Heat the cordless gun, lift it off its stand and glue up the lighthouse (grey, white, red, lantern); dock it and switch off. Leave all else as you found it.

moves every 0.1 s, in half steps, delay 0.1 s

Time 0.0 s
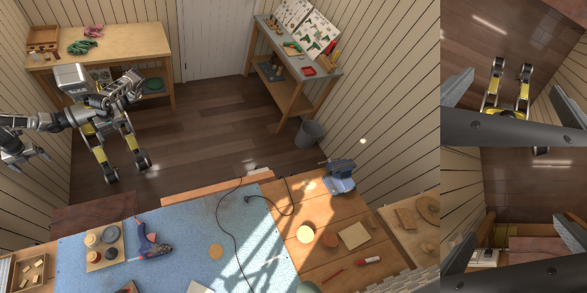C556 R306747376500600500585500553110e246713412 L394727411500600500415500448110e408697477

hold
L513502500496502499500
L534506499489508496500e538506519
L559508501480514495500e558512535
L580512502475518493500e565512552
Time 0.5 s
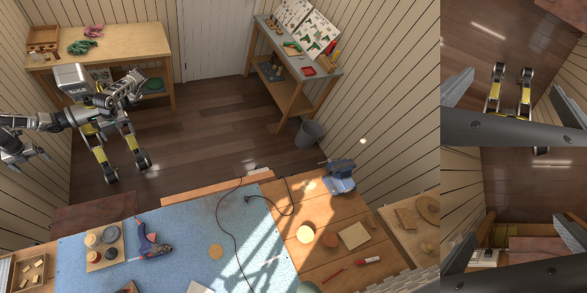C556 R305747376500600500585500553110e246713412 L399728411502600494413499451110e412697479

L589512505474522491500e563516562
L595510507474522489500e563522564
L596512510472522488500e563528564
L592512511472522490500e560534565
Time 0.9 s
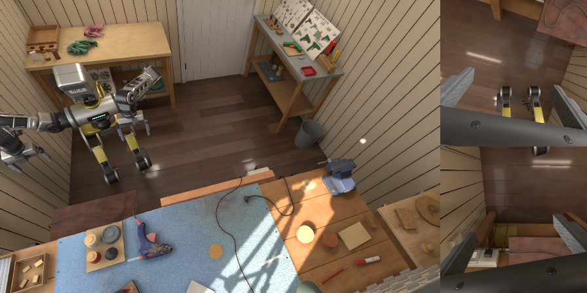C556 R306747376500600500585500553110e246713412 L420730412506596473406496467110e427701492

L589510512472520490500e554540563
L585510510472520488500e551546560
L573510510476518490500e542544550
L556510509482514492500e529536540
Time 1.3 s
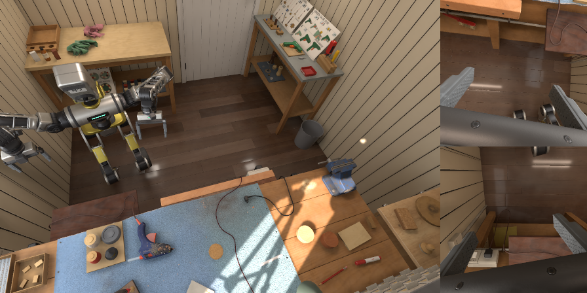C556 R306747376500600500585500553110e246713412 L439733414506588452401498484110e440710506

L534506505489508494500
L514502503496502499500
hold
hold
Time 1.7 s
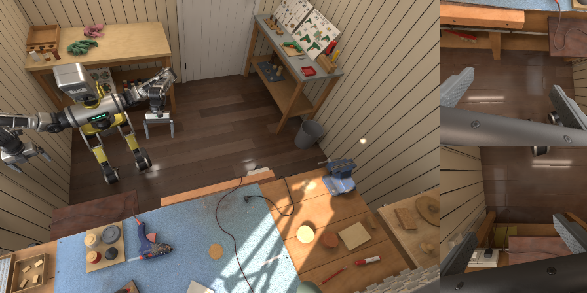C556 R306747376500600500585500552110e246713412 L445734415506584446401500489110e444715511

hold
B502500505
B506500513
B511500522
B515500531
